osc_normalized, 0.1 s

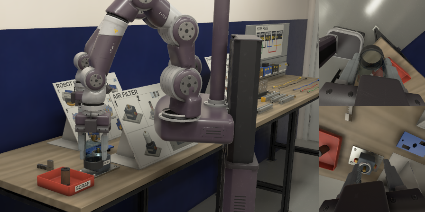R 410 -7 165, 0 0 -100, 5 -100 0, 51. L 302 326 161, -1 1 -100, 100 3 -1, 53. Base. Camera 11 1606 595, 8 -97 -21, -100 -9 3

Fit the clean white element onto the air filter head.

[-0.024, -0.140, 0.032, -0.011, 0.003, -0.066, -0.15, 0.000, 0.000, 0.000, 0.000, 0.000, 0.000, 0.00, 0.000, 0.000, 0.000]
